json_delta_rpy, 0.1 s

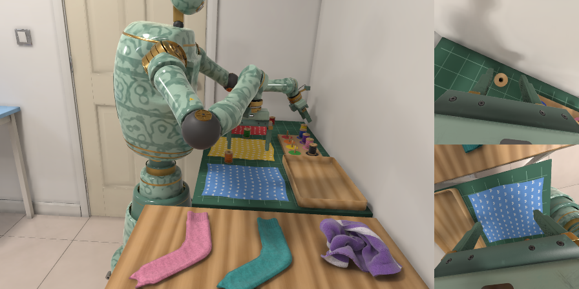R 341 -250 163, 1 0 -100, -100 0 -1, 110. L 683 411 82, 56 12 -82, 21 -98 0, 56. Base. Camera 270 -1186 521, -3 93 -36, 100 5 4

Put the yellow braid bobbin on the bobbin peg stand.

{"left": {"position": {"x": 0.4, "y": 3.0, "z": -0.7}}}
